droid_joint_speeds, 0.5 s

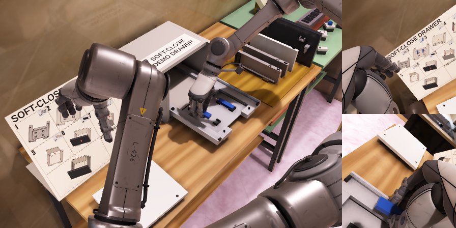R joints 88 48 -116 91 -28 26 98, 576 -59 96, 1 0 -100, -3 100 0, 13, tips 16 34 134, 25 62 135, 7 63 135, -11 47 60. L joints 39 76 -1 128 76 -101 48, 544 397 427, 0 0 -100, -100 0 0, 104, tips 9 10 133, 25 -112 135, 7 -113 135, -11 -113 131. Torso joints 778. Base. Camera 66 668 976, 47 -52 -71, -74 -67 0

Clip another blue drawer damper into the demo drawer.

[-0.19, 0.11, 0.01, 0.01, -0.03, -0.07, -0.13, 1.00, 0.000, 0.000, 0.000, 0.000, 0.000, 0.000, 0.000, 0.000, 0.000, 0.000, 0.000, 0.000, 0.00, 0.00, 0.00, 0.00, 0.00, 0.00, 0.00, 0.00, 0.000, 0.000, 0.000, 0.000, 0.000, 0.000, 0.000, 0.000, 0.000, 0.000, 0.000, 0.000, 0.000, 0.000, 0.000, 0.000]
